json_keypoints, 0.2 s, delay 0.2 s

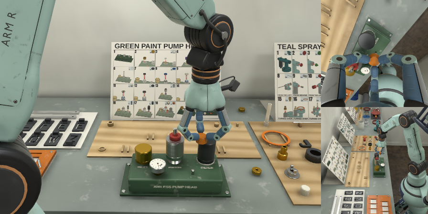R 247 -329 143, 1 -2 -100, -100 -3 -1, 22, tips 0 -20 133, 16 9 133, -15 9 133. Base. Camera -301 -240 501, 89 2 -45, 2 -100 0
{"arm": {"points": [246.4, -326.8, 263.4, 268.3, -328.0, 143.6, 226.7, -329.3, 143.2], "thumb": [0.0, -20.2, 132.7], "index": [16.0, 8.9, 132.8], "middle": [-15.4, 9.0, 132.6]}, "base": [0.0, 0.0, 0.000]}

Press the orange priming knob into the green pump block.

{"arm": {"points": [227.4, -309.5, 223.0, 241.0, -310.1, 103.0, 214.3, -311.0, 103.0], "thumb": [0.0, -10.6, 126.5], "index": [2.9, 1.4, 122.6], "middle": [-2.5, 1.4, 122.5]}}
